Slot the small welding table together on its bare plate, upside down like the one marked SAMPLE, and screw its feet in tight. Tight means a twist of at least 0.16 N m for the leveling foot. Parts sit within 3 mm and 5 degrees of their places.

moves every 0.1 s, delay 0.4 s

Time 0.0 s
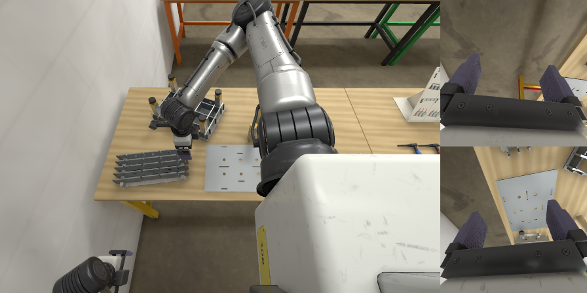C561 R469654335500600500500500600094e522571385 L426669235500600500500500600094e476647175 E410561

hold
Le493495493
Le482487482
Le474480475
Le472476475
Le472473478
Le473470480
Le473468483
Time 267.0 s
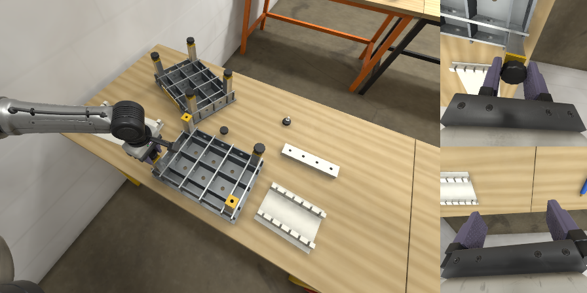C560 R633603262500600500592500461094e622524188 L443639319500600501446500416036e369567297 E523560

L499500499499555500500
L499500499499555500500
L500500500500555500500e502497501
L500500500500556501500
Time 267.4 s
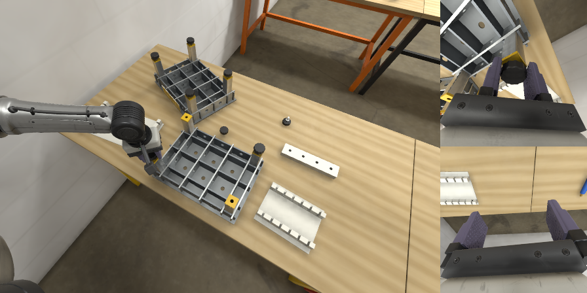C560 R633603262500600500592500461094e622524188 L443639319500600500401500483036e369566297 E523560

L500500500500552500514
L500500500500532500510
L500500500500512500500
hold
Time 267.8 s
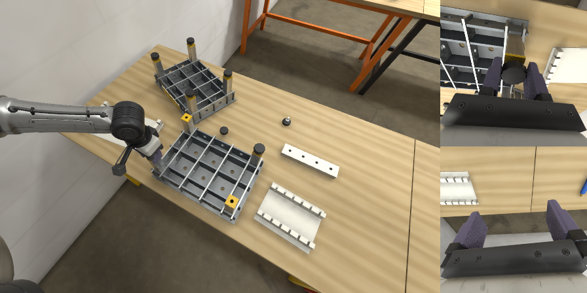C560 R633603262500600500592500461094e623524188 L443639319500600500420500561036e370565297 E523560

hold
hold
L500500500500496500500
L500500500500477500500
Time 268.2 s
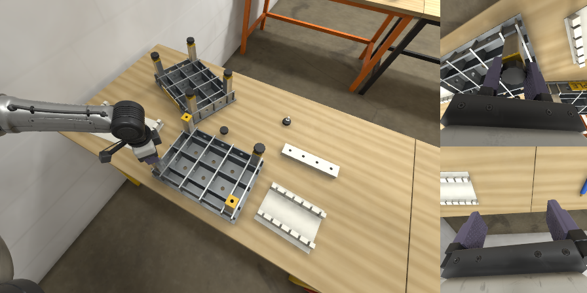C560 R633603262500600500592500461094e622524188 L443639319500600500459500591036e370565297 E523560

L500500500500456500500e502499501
L500500500500446500500
L500500500500445500500
L500500500500445500500
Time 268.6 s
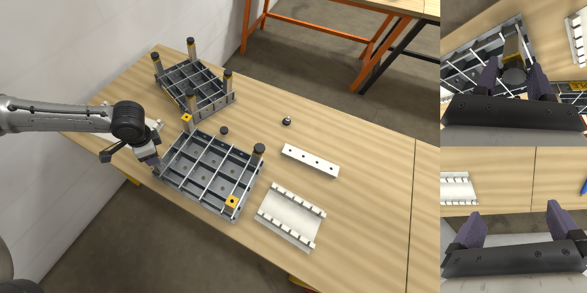C560 R633603262500600500592500461094e622524188 L443639319500600500459500591046e370565297 E523560

L500500500500445500500e500499500
L500500500500445500500
L500500500500445500500
L500500499500445501500
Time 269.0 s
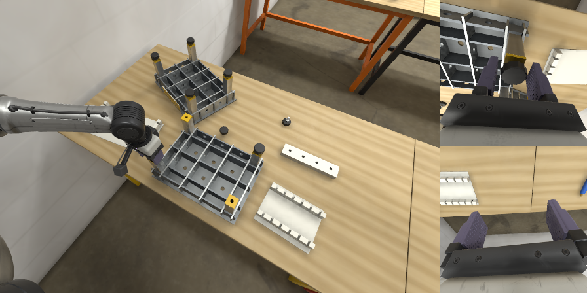C560 R633603262500600500592500461094e622524188 L443639319500600500408500540046e370566297 E523560

L500500500500445500500e501501500
L500500500501445500500
L500500500501445500500
L500500500500445500500
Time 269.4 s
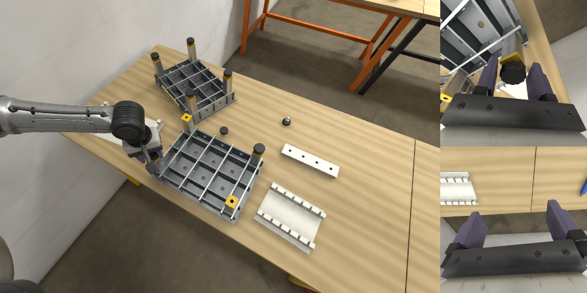C560 R633603262500600500592500461094e622524188 L443639319500600500408500460046e369566297 E523560

L500500500500444500500e502499501
L500500500500444500500
L500500500500445500500
L500501500500445500500
